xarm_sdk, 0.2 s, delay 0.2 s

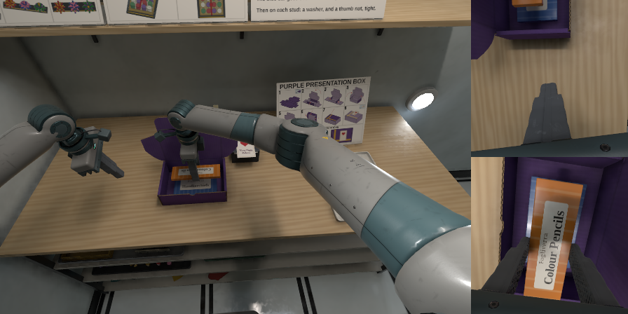R 651 107 908, -1 -1 -100, 100 0 -1, 57. L 596 345 985, 15 -16 -98, -98 -14 -13, 0. Base. Camera 134 -2 1577, 65 -5 -76, -7 -100 0
right.set_servo_cartesian([650.7, 107.2, 907.5, -179.5, 0.5, 89.7])
right.set_gripper_position(378)
left.set_servo_cartesian([596.2, 345.4, 984.7, -172.2, -10.1, -83.3])
left.set_gripper_position(0)
base.move(0.0, 0.0, 0.0)

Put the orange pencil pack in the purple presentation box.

right.set_servo_cartesian([653.6, 120.8, 834.9, -180.1, 0.2, 89.7])
right.set_gripper_position(347)
left.set_servo_cartesian([596.2, 344.6, 984.8, -172.2, -10.0, -83.3])
base.move(0.1, -0.1, 0.0)
